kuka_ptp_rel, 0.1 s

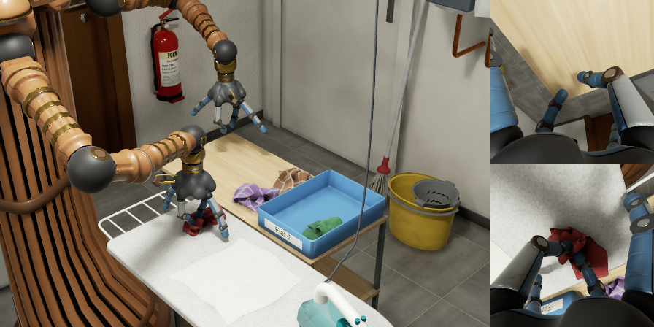R joints 36 71 -115 115 64 -77 11, 499 -62 911, -3 0 -100, 27 96 0, 0, tips 0 -12 175, 116 0 177, 1 8 172, -116 0 177. L joints 92 77 -116 132 62 -81 127, 417 412 979, 0 0 -100, -15 -99 0, 34, tips 0 27 179, 146 0 157, 0 -27 179, -146 0 158. Torso joints 490. Base. Camera 1269 -1575 2124, -32 80 -52, 93 36 -2

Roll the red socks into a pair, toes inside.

R: PTP_REL {A1 0.08, A2 0.43, A3 0.62, A4 0.67, A5 0.56, A6 -0.57, A7 0.21}
R: GRIP(0.0)
L: GRIP(34.2)
